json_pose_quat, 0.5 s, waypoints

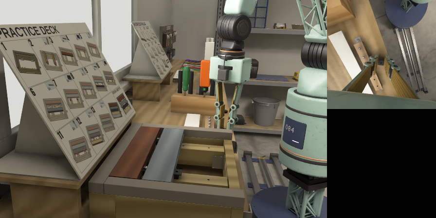R 552 90 26, 0 0 -100, -53 85 0, 23. Base. Camera 1155 1000 388, -35 -89 -28, -93 36 3
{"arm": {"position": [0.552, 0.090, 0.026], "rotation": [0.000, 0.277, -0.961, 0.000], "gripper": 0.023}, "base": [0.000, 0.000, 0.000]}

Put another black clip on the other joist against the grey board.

{"arm": {"position": [0.603, 0.142, 0.109], "rotation": [0.000, 0.137, -0.991, 0.001], "gripper": 0.000}}
